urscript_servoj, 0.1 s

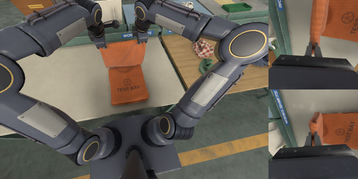R joints 10 26 48 83 -51 73 -49, 543 -130 314, 42 0 -91, -91 -1 -42, 7. L joints -31 25 -2 80 -31 65 -54, 542 74 313, 42 0 -91, -91 -1 -42, 8. Torso joints 476. Base. Camera 37 -12 671, 47 -8 -88, -18 -98 0
servoj([0.1720, 0.4541, 0.8378, 1.4445, -0.8948, 1.2776, -0.8495]) # right
rq_move(238) # right
servoj([-0.5383, 0.4304, -0.0297, 1.3971, -0.5455, 1.1293, -0.9362]) # left
rq_move(237) # left
set_torso([0.476])
set_base([0.000, 0.000, 0.0000])

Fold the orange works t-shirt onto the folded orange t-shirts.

servoj([0.2094, 0.4000, 0.8439, 1.5597, -0.8722, 1.2168, -0.8113]) # right
rq_move(242) # right
servoj([-0.5557, 0.3850, -0.0322, 1.5125, -0.5653, 1.0795, -0.8851]) # left
rq_move(245) # left
set_base([0.000, 0.000, -0.0001])
